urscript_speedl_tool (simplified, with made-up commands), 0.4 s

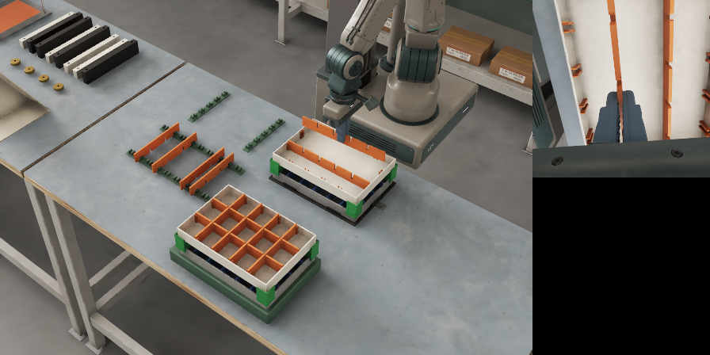R 191 1205 1390, 5 100 -3, -63 1 -78, 3. Base. Camera 1345, 0 70 72, 100 0 0

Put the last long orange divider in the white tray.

speedl(in_tool([-0.001, -0.001, 0.011, 0.00, 0.00, 0.00]), a=5)
rq_move(255)
set_base([0.000, 0.000, 0.000])
